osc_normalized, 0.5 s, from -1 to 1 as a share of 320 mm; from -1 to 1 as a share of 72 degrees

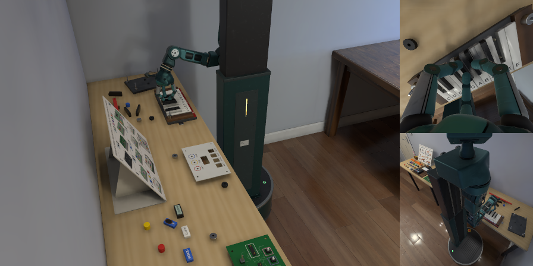R 95 339 69, 12 1 -99, 50 -86 5, 21, tips 0 -17 152, 17 10 152, -17 10 153. Base. Camera -1487 610 954, 79 -22 -58, -30 -95 -3

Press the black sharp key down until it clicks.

[0.001, -0.001, -0.043, 0.000, 0.000, 0.000, 0.68, 0.000, -0.003, 0.000, 0.000, 0.000, 0.000, 0.000, 0.000, 0.000, 0.000, 0.000, 0.000]
